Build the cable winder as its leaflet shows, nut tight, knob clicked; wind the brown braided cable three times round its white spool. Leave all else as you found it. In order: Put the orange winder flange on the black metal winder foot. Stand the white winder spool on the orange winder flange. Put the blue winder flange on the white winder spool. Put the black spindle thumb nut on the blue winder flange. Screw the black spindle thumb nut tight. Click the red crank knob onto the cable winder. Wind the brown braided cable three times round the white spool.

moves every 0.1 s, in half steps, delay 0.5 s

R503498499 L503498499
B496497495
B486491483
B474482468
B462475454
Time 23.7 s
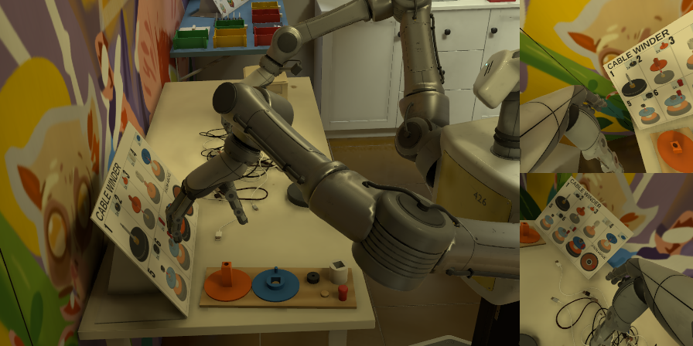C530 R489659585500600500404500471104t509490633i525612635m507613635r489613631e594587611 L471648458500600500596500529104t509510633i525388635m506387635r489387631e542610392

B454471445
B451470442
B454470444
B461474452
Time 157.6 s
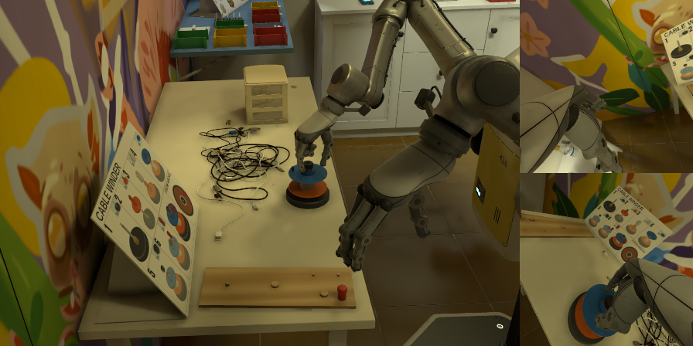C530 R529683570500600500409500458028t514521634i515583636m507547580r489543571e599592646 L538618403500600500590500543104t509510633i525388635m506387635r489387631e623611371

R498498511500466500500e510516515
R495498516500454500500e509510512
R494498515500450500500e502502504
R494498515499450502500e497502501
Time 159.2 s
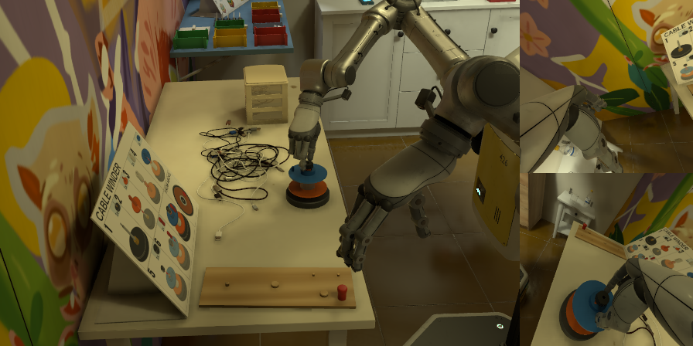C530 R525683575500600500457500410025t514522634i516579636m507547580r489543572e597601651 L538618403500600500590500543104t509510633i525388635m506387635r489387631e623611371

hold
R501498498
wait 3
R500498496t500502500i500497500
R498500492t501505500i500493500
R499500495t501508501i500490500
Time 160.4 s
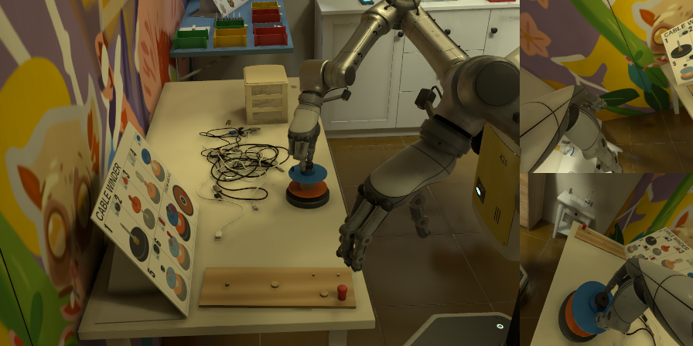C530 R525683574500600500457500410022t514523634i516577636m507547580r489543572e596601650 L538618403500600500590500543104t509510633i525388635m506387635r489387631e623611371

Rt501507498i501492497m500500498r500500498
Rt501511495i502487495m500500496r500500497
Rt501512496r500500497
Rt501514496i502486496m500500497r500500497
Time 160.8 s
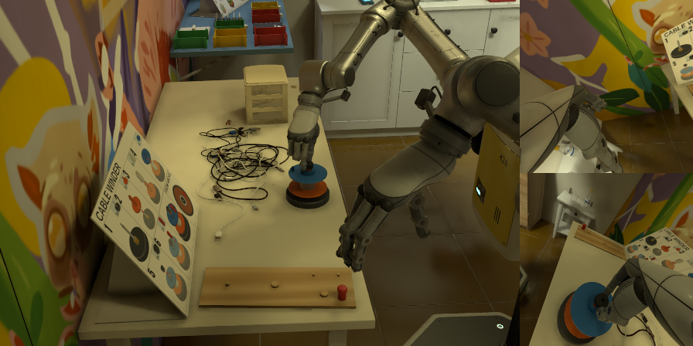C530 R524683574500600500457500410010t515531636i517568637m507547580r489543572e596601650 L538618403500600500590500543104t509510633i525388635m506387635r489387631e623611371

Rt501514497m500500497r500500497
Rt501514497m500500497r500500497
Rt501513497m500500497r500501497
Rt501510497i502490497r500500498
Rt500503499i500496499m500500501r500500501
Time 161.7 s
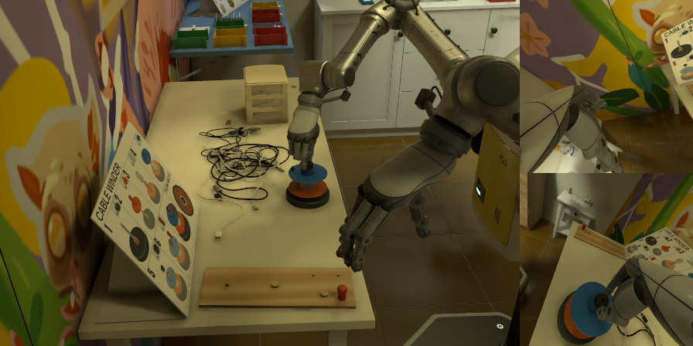C530 R524683574500600500457500410010t515531634i517567636m507548573r489544565e596601650 L538618403500600500590500543104t509510633i525388635m506387635r489387631e623611371

Rt500497500i500503500
Rt499496500i499506500m500500502r500500502
Rt500497500r500500503
Rt500500499i500502500m499500502r500500504
Rt500501500m499500502
R504498500i500499499m500500502r500500502
R505498499t500501500m500500502
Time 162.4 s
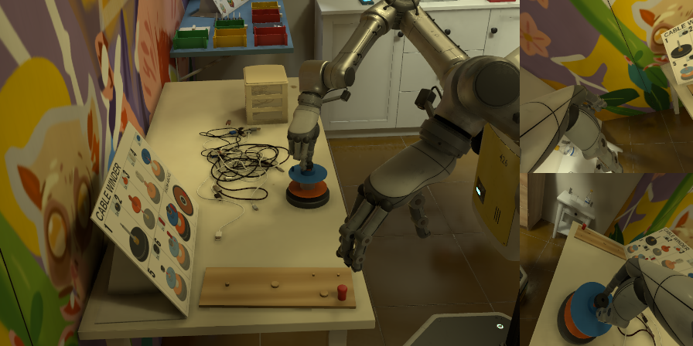C530 R524683574500600500457500410015t515528634i517571636m507548575r489544566e596601650 L538618403500600500590500543104t509510633i525388635m506387635r489387631e623611371

R505498499m500500502
hold
Rm500499501
hold
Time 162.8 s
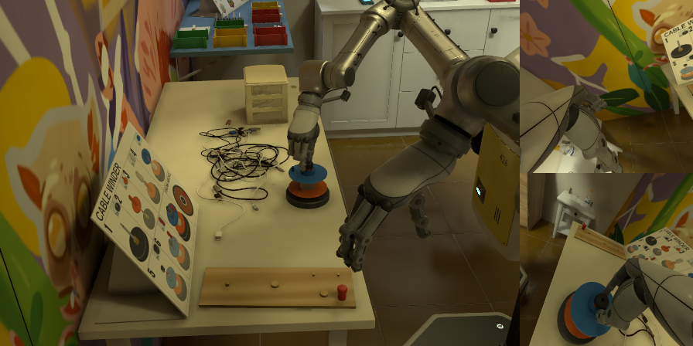C530 R525683574500600500457500410018t515527634i517574636m507548577r489543570e596601650 L538618403500600500590500543104t509510633i525388635m506387635r489387631e623611371

hold
hold
hold
Rt500503500i500497500
Rt501506500i500494500
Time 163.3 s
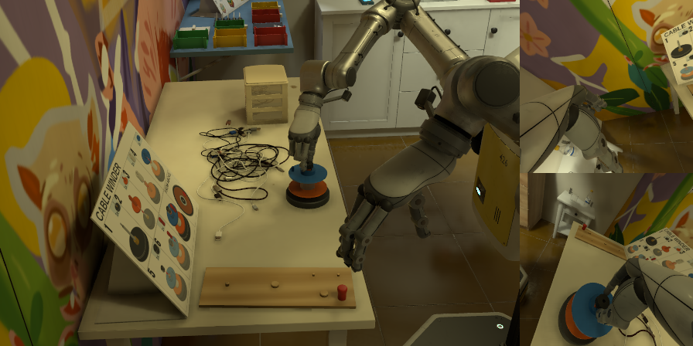C530 R525683573500600500457500410016t515528634i516574635m507547580r489543571e596601650 L538618403500600500590500543104t509510633i525388635m506387635r489387631e623611371

Rt502509500i501491500
Rt500499500i501490500
Rt500509497i501492497r500500499
Rt502524491i503479491m500500497r500500497
Rt504538483i506468483
Rt504538483m500500496r500500497
Rt505538483i507467483m500500497r500500497
Rt504537484i506466483m500500497r500500497
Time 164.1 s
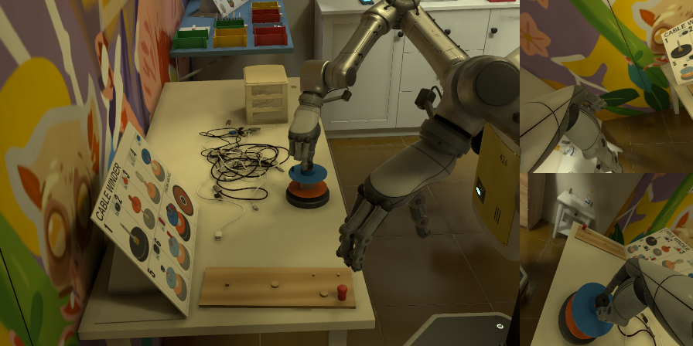C530 R525683573500600500457500410011t515530635i517568636m507547580r489543571e596601650 L538618403500600500590500543104t509510633i525388635m506387635r489387631e623611371

Rt504537483m500500497r500501497
Rt505537483m500500497r500501497
Rt504538483m500500497r500501497
Rt504537483m500500497r500501497
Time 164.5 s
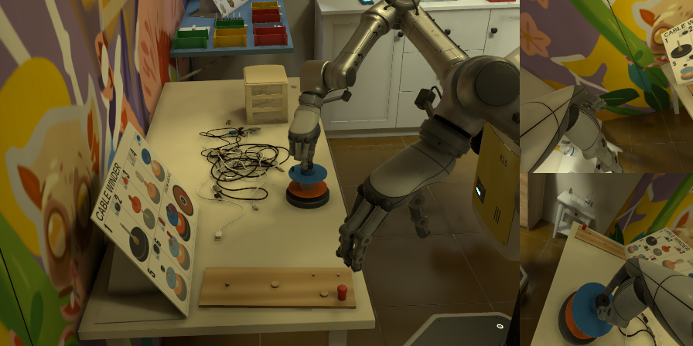C530 R525683574500600500457500410008t516533633i517567635m507547576r489543568e596601650 L538618403500600500590500543104t509510633i525388635m506387635r489387631e623611371

R502498501500514500500t504537483m500500497
R502498501500536500500t505537483m500501497r500501498e513498505
R502498501500552500500t505537484r500501499e516516516
R502498501499560502500t505537483r500501499
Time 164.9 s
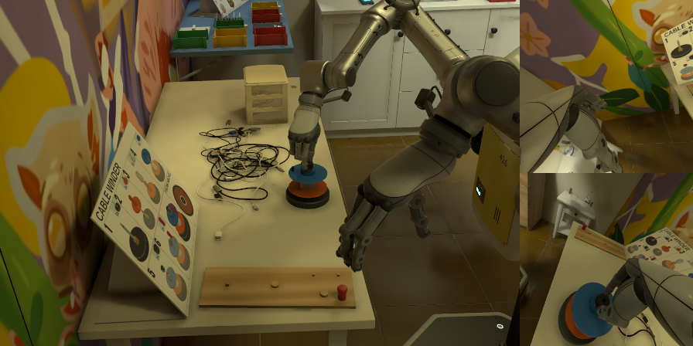C530 R525683574500600500457500410008t516533634i517567635m507547573r489544564e596601650 L538618403500600500590500543104t509510633i525388635m506387635r489387631e623611371

R501498503499562502500t505537483m500501499
R501498503499560502500t505538483
R502498501499548502500t505538483
Rt505538483
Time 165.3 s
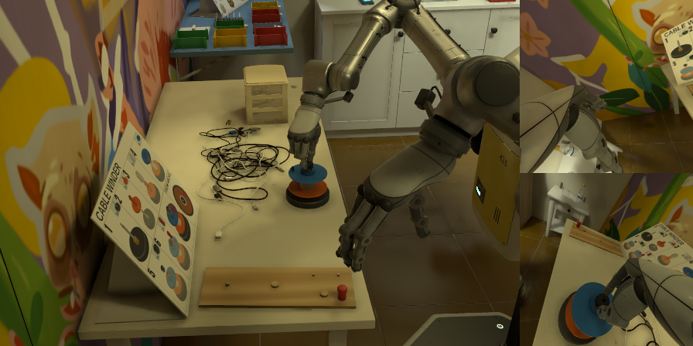C530 R525683574500600500442500418008t516533634i518567635m507548569r489546561e599602652 L538619403500600500590500543104t509510633i525388635m506387635r489387631e623611371

R500498500500508500500t505538483
Rt505538483
Rt505538483
Rt506538483
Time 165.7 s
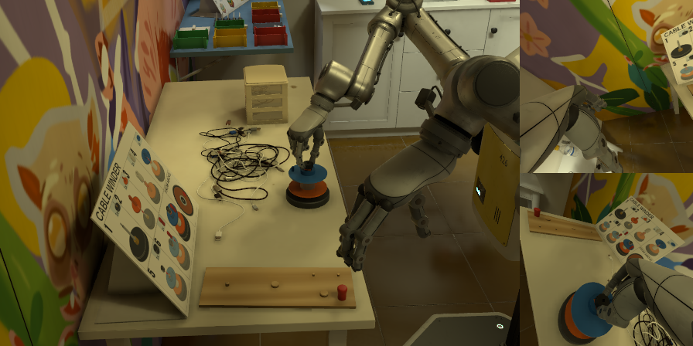C530 R525683574500600500414500449009t516532634i519567635m507549568r489546560e599605654 L538618403500600500590500543104t509510633i525388635m506387635r489387631e623611371

Rt506538483
Rt506538483
Rt506538483
Rt506538483
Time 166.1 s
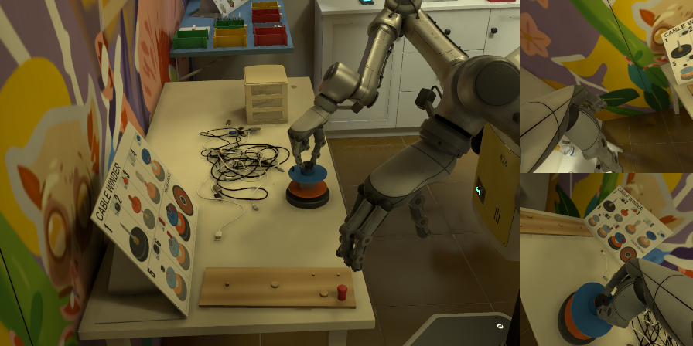C530 R525683574500600500411500454009t516532634i519566635m507549568r489546560e599605654 L538618403500600500590500543104t509510633i525388635m506387635r489387631e623611371

Rt506538483
R502498501500508500500t506538483
R502498501500518500500t506538483
R502498501500524500500
R502498501500526500500
R503498499499520502500
R502498497499510502500t507538483i506469485
R503498495500504500500
R503498495
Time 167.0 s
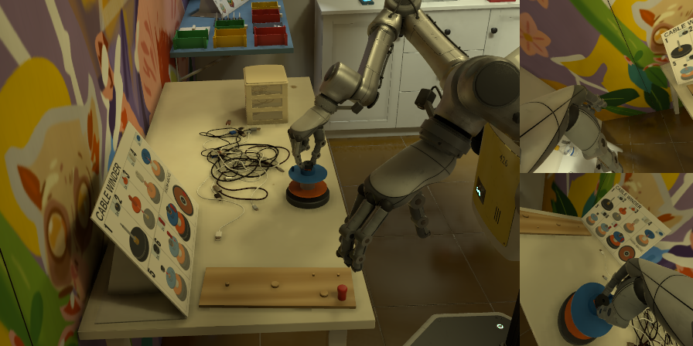C530 R525683574500600500408500461009t516532634i519567635m507549568r489546560e598605654 L538618403500600500590500543104t509510633i525388635m506387635r489387631e623611371

hold
hold
hold
hold
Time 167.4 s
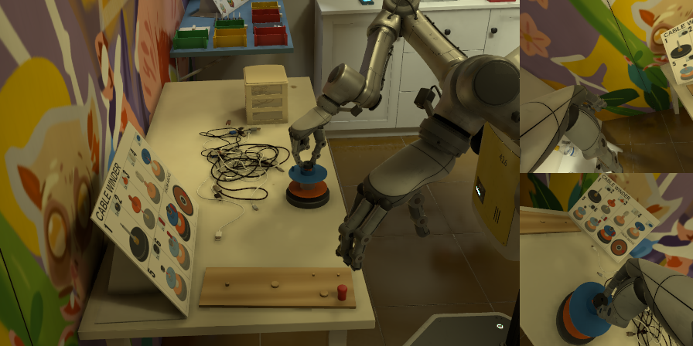C530 R525683575500600500404499471008t516533634i517565634m507549567r489546560e597605653 L538618404500600500590500543104t509510633i525388635m506387635r489387631e623611371

R501498498
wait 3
Rt504524492i503481493
Rt501504499i501497499
Rt500499500i500501500
hold
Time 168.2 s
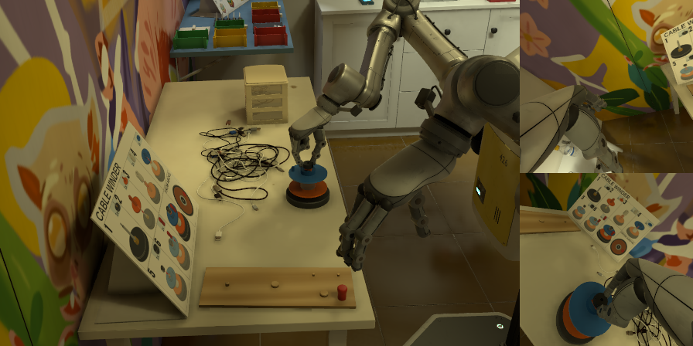C530 R525683575500600500404500472007t516533634i517565634m507549567r489546560e597605653 L538618403500600500590500543104t509510633i525388635m506387635r489387631e623611371

Rt500500499
Ri500501500
Rt500498499i500504500
Rt499493500i500510500m500500502r500498504
Rt498489500i499513500m500498508r500497507
Rt498492501i499510501m500500508r500498508
Rt499497501m500500507r500499506
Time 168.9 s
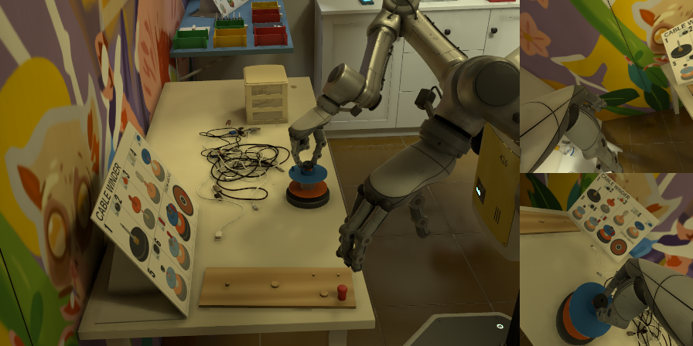C530 R525683575500600500404500472012t515529634i517567634m507549567r489546560e597605653 L538618403500600500590500543104t509510633i525388635m506387635r489387631e623611371

Rm500500506r500500504
Rr500500503
hold
R502492501
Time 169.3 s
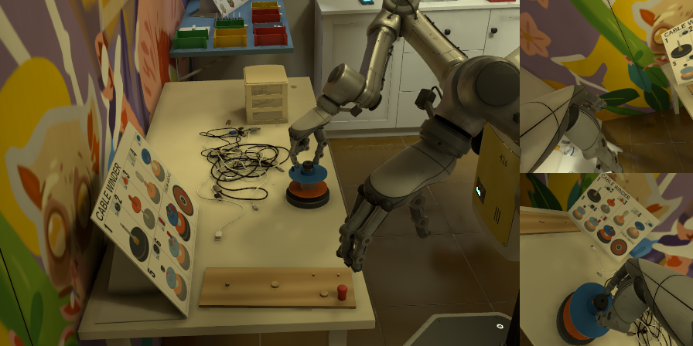C530 R525683574500600500404500472025t514521634i516578635m507547572r489544565e597605653 L538618403500600500590500543104t509510633i525388635m506387635r489387631e623611371

R503474499
R503454495
R503444490
R503446483500496500500
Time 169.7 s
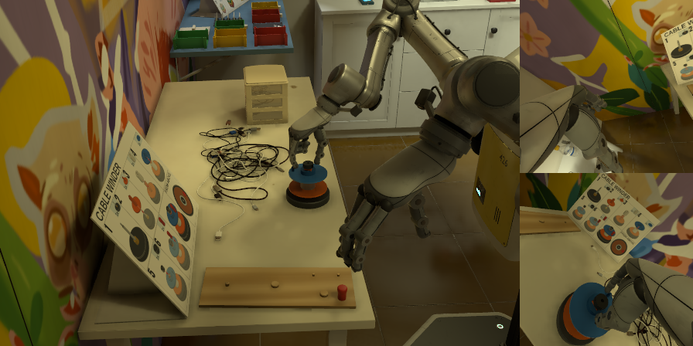C530 R525683574500600500404500472027t514520635i516581635m507547580r489544571e597605653 L538618403500600500590500543104t509510633i525388635m506387635r489387631e623611371

R506460466500484500500
R508478442500472500500e475472471
R509496413500460500500e452470456
R511508390500450500500e434472443
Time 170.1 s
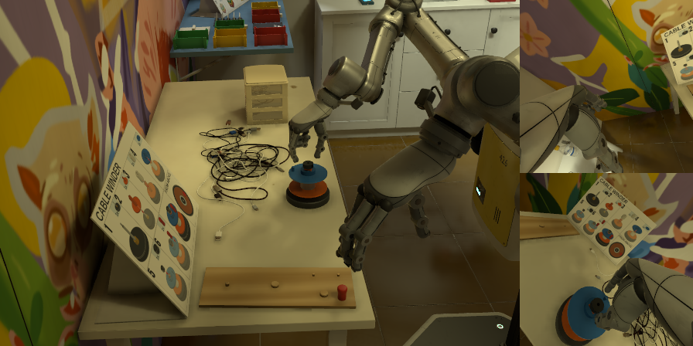C530 R525675573500600500404500472027t514520635i516581635m507547580r489544571e599602653 L538618403500600500590500543104t509510633i525388635m506387635r489387631e623611371

R512514382500448500500e425478435
R513514380498448499500e423482429
R514516381498448499500e423486422
R514516381497448501500e427488415
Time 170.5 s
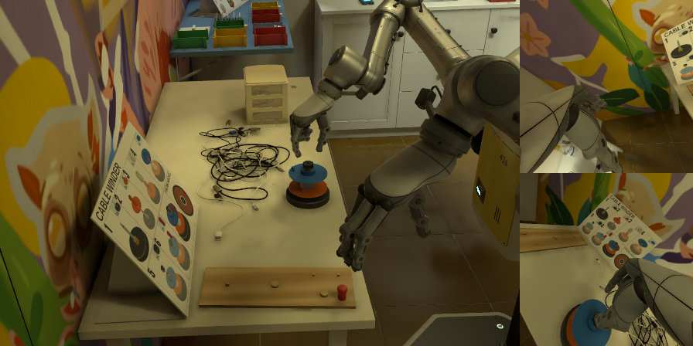C530 R526669564500600500409500458027t514520635i516581635m507547580r489544571e597598650 L538618403500600500590500543104t509510633i525388635m506387635r489387631e623611371

R513516383497446501500e429490407
R513514380497446501500e433494400
R512514382497448501500
R512516382497448501500
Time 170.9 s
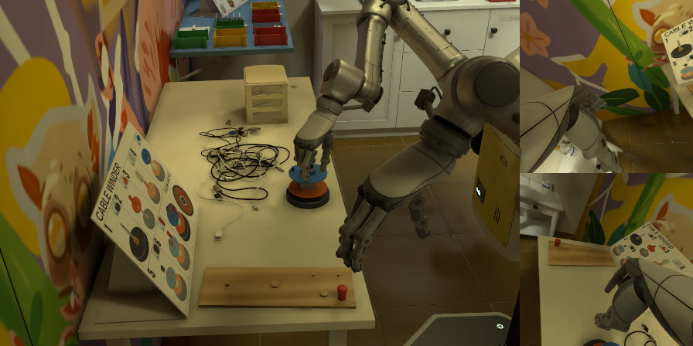C530 R528672539500600501431501427027t514520635i516581635m507547580r489544571e583593636 L538619403500600500590500543104t509510633i525388635m506387635r489387631e623611371

R513514383497448501500
R513516383497448501500
R511518386498448499500e429584407
R510522399498452499500
